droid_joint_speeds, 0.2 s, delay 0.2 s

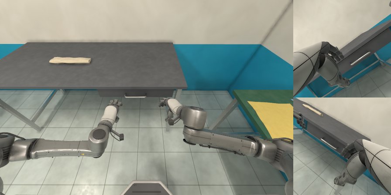R joints 27 49 -63 133 0 -65 77, 518 -99 832, 19 25 -95, 94 22 25, 74, tips 11 6 134, 25 96 135, 7 96 135, -11 97 132. L joints 32 54 -85 122 -42 -74 106, 535 164 813, 60 -5 -80, -79 7 -61, 69, tips 12 -8 134, 25 -94 135, 6 -94 135, -12 -94 132. Torso joints 691. Base. Head 0 48. Camera 133 0 1388, 67 0 -74, 0 -100 0

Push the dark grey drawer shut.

[0.00, 0.00, 0.00, 0.00, 0.00, 0.00, 0.00, 0.28, 0.000, 0.000, 0.000, 0.000, 0.000, 0.000, 0.000, 0.000, 0.000, 0.000, 0.000, 0.000, 0.09, 0.21, -0.01, 0.27, 0.36, 0.10, -0.15, 0.29, 0.000, 0.000, 0.000, 0.000, 0.000, 0.000, 0.000, 0.000, 0.000, 0.000, 0.000, 0.000, 0.001, 0.000, 0.000, 0.00, 0.00, 0.00]
